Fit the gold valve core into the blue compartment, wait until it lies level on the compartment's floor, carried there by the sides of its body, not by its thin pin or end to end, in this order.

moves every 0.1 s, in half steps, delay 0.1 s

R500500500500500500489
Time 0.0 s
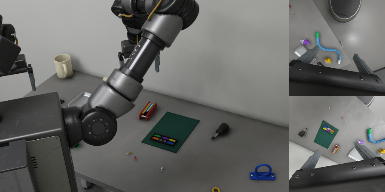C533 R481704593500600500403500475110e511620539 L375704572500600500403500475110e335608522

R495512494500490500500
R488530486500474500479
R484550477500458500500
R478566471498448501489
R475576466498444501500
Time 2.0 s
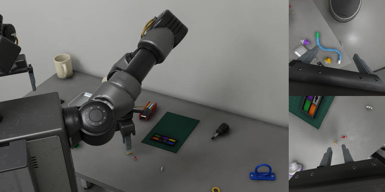C533 R464767571500600500531500405032e505651567 L375704572500600500403500475110e335608522

hold
R500500500500500500500
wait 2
R500502500500500500488
R503520503
R505538506
R505544506e500540513 L500500500
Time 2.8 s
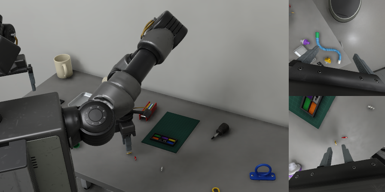C533 R464769571500600500532500405025e505652568 L374704572500600500403500475110e335608522

R502540506
R500528503
R498514501
R499504498
hold
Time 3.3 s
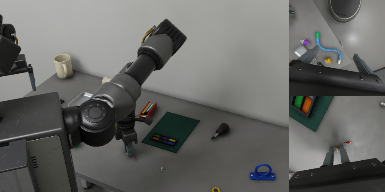C533 R465778572500600500532500405020e504660571 L375704572500600500403500475110e335608522

hold
hold
hold
R500500500500500500487
hold
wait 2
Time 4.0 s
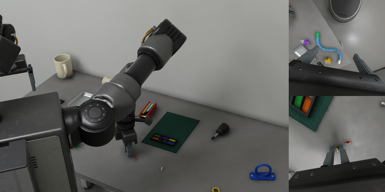C533 R465778572500600500532500405011e504660571 L374704572500600500403500475110e335608522

R500500500
R503486500500508500500
R510466502500518500497
R528448508500532500500
R548442514500544500500
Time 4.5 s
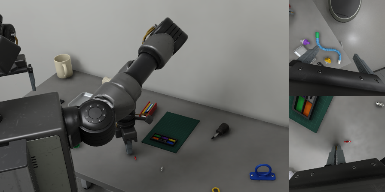C533 R466774572500600500526500404005e506657569 L374704573500600500403500475110e335608522

R573452522500550500508
R590470529500552500500
R598488533500552500500
R598500533499550498500
R583512527499546498500
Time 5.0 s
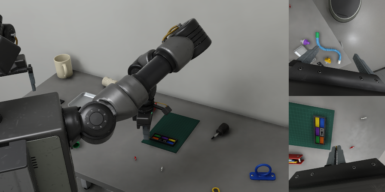C533 R485764579499600500482500402005e523653552 L375704572500600500403500475110e335608522

R564518520500542497500
R539518512502530499500
R518514506502518499500
R507508502500508500500
hold
